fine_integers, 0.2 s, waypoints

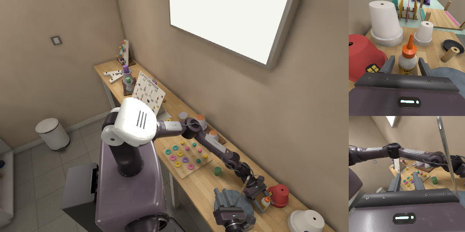R 373 -40 275, 8 100 -3, 90 -9 -42, 33. L 636 -83 50, 30 -82 -48, -94 -34 0, 65. Base. Camera 128 -332 1034, 15 72 -68, 97 -24 -4
37349,-4004,27509,-14561,-8453,-9323,3299,63577,-8309,4960,18818,-13141,11073,6466,0,0,0

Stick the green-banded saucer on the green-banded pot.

37352,-3993,27510,-14567,-8460,-9320,3299,63595,-8345,4899,18827,-13143,11082,3166,0,18,-2
